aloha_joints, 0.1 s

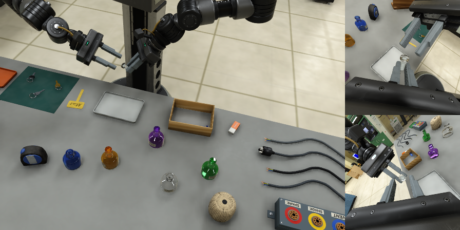R joints 70 -1 -67 77 -53 13 -98, 479 224 989, -25 88 -40, 91 7 -42, 36. L joints 106 73 -113 136 -38 -10 -83, 456 266 960, 44 -53 -73, -77 -64 0, 12. Torso joints 693. Camera 1121 701 1613, -62 -23 -75, -43 90 8
[1.843, 1.269, -1.966, 2.374, -0.667, -0.175, -1.442, 0.11, 1.222, -0.010, -1.166, 1.344, -0.919, 0.229, -1.704, 0.33, 0.693]

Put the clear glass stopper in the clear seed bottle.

[1.844, 1.269, -1.966, 2.374, -0.668, -0.176, -1.440, 0.00, 1.209, -0.041, -1.183, 1.325, -0.893, 0.208, -1.722, 0.33, 0.692]
